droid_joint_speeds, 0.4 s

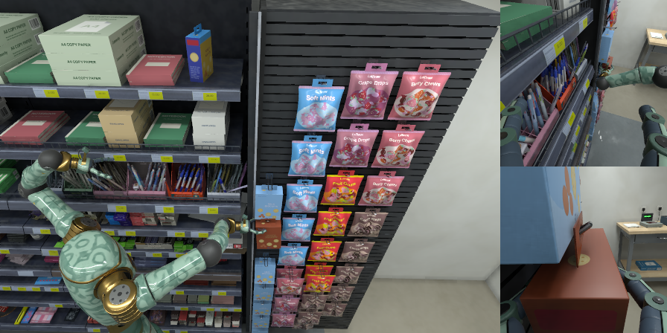R joints 97 13 -129 68 -157 89 31, 593 -180 1161, 74 -67 -3, -67 -74 1, 43, tips 0 -29 96, 0 25 97. L joints 48 109 32 128 -51 71 -61, 194 187 1474, 82 -42 -39, -47 -88 -3, 83, tips 0 50 96, 0 -49 97. Torso joints 512. Camera -9 -704 2102, 55 56 -62, 72 -69 1

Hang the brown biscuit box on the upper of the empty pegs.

[0.01, 0.00, 0.00, 0.01, 0.00, 0.00, 0.00, 0.35, 0.000, -0.044, 0.004, 0.000, 0.068, 0.014, 0.00, 0.00, 0.00, 0.00, 0.00, 0.00, 0.00, 0.00, 0.000, 0.000, 0.000, 0.000, 0.000, 0.000, 0.000]
